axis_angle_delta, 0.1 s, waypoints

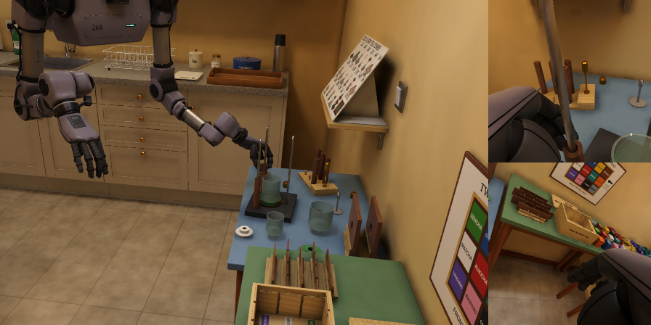R 346 -284 320, 2 -5 -100, 100 2 2, 96, tips 15 -12 123, 26 105 124, 5 106 125, -16 106 122, -40 102 103. L 432 383 135, 47 -6 -88, -19 -98 -3, 30, tips 16 -25 124, 22 -69 125, 5 -69 125, -11 -40 63, -27 -39 56. Base. Camera 1297 -800 792, -58 71 -40, 76 65 5

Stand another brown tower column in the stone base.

right thumb: 0.0 0.0 0.0; index: 0.0 0.0 0.0; middle: 0.0 0.0 0.0; ring: 0.0 0.0 0.0; little: 0.0 0.0 0.0
left position: -0.3 0.1 0.5; gripper: 3.0; thumb: 0.0 0.0 0.0; index: 0.0 0.0 0.0; middle: 0.0 0.0 0.0; ring: 0.0 0.0 0.2; little: 0.0 0.1 0.4
base: 0.0 0.0 0.0
